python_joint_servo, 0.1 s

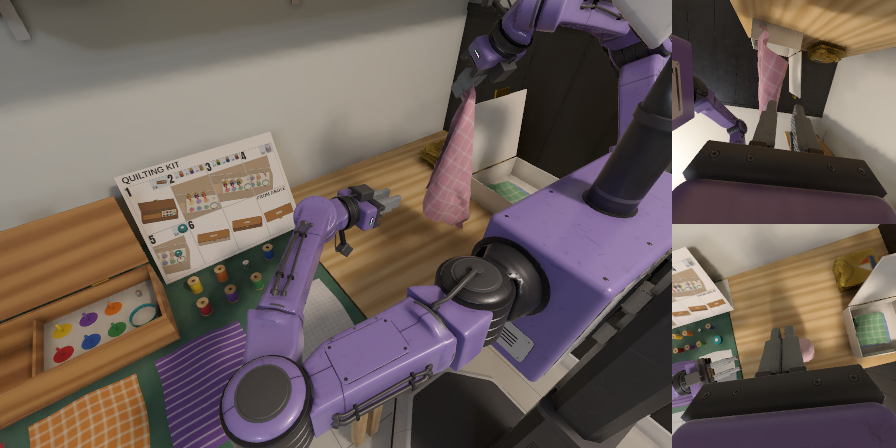R joints 141 29 95 108 -31 -125 -52, 398 -52 457, 59 -5 -81, -8 -100 0, 6. L joints 84 92 92 135 -7 -48 -67, 378 131 257, 12 -96 -23, 99 12 0, 22. Torso joints 692. Base. Camera -65 541 717, 64 -38 -67, -53 -85 -2
right.servo_j([2.455, 0.515, 1.657, 1.885, -0.536, -2.177, -0.914])
right.gripper.move(0.006)
left.servo_j([1.468, 1.611, 1.600, 2.357, -0.131, -0.831, -1.162])
left.gripper.move(0.022)
torso.move(0.692)
base.move(0.000, 0.000, 0.000)

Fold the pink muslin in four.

right.gripper.move(0.005)
left.servo_j([1.466, 1.617, 1.598, 2.443, -0.245, -0.667, -1.119])
